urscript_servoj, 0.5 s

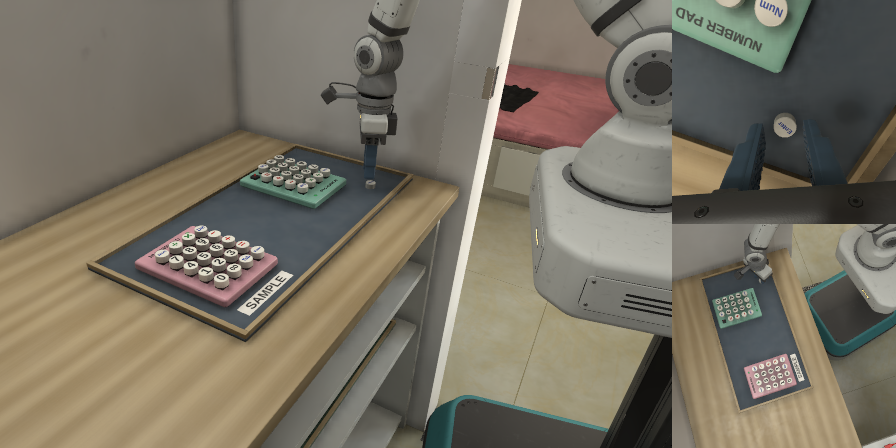R joints 25 41 120 2 19 138, 465 -175 47, 0 1 -100, 27 -96 -1, 30. Torso joints 540. Base. Camera 278 765 482, 22 -83 -51, -96 -28 4
servoj([0.4313, 0.7218, 2.0949, 0.0406, 0.3345, 2.4030])
rq_move(186)
set_torso([0.540])
set_base([0.000, 0.000, 0.0000])

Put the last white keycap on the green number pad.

servoj([0.4307, 0.7457, 2.0930, 0.0261, 0.3146, 2.4218])
